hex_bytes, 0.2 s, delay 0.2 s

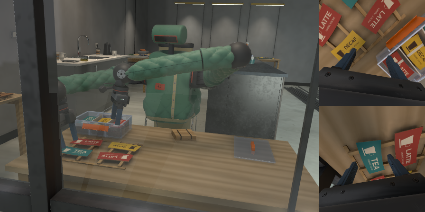R -347 417 1008, 25 97 -6, 25 0 97, 79. L -182 360 1143, -15 99 -5, -36 0 93, 79. Base. Camera 1271, 1 25 97, 100 -4 0

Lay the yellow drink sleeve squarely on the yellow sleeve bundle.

80080080080080080048F6CE6A48BF76F873A85489800800800
